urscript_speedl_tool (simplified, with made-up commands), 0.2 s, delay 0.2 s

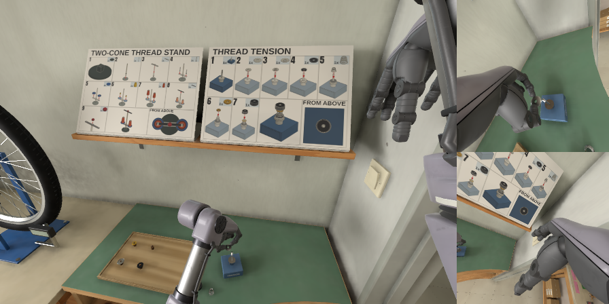R 239 77 273, 0 100 0, 43 0 90, 96, tips 15 -12 123, 26 105 124, 5 106 125, -16 106 122, -40 102 103. L -3 577 453, 0 100 -1, -78 0 -63, 8, tips 16 -30 108, 22 -61 109, 5 -45 64, -12 -42 57, -28 -39 52. Base. Head 25 25. Camera 688, 0 42 91, 100 0 0

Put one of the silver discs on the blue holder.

right: speedl(in_tool([0.000, 0.000, 0.000, 0.00, 0.00, 0.00]), a=5)
right: rq_move(0)
right: set_thumb([0.000, 0.000, 0.000])
right: set_index([0.000, 0.000, 0.000])
right: set_middle([0.000, 0.000, 0.000])
right: set_ring([0.000, 0.000, 0.000])
right: set_little([0.000, 0.000, 0.000])
left: speedl(in_tool([0.002, -0.009, 0.002, 0.00, -0.05, 0.01]), a=5)
left: rq_move(255)
left: set_thumb([0.000, 0.000, 0.000])
left: set_index([0.000, 0.000, 0.000])
left: set_middle([0.000, 0.000, 0.000])
left: set_ring([0.000, 0.000, 0.000])
left: set_little([0.000, 0.000, 0.000])
set_base([0.000, 0.000, 0.00])
set_head([0.00, 0.00])
